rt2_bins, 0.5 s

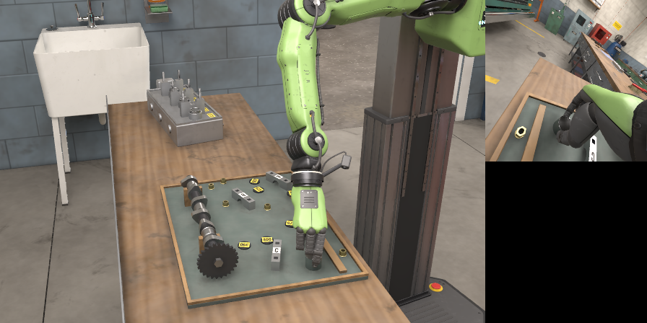R 345 -616 898, 0 1 -100, 88 -47 -1, 15, tips 15 26 124, 16 68 125, 7 43 68, -10 40 60. Base. Camera 1157 -1141 1562, -82 37 -43, 42 91 -1

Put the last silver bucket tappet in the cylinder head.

0 129 127 157 128 128 128 254 128 128 128 128 128 128 128 128 126 128 129 126 128 128 128
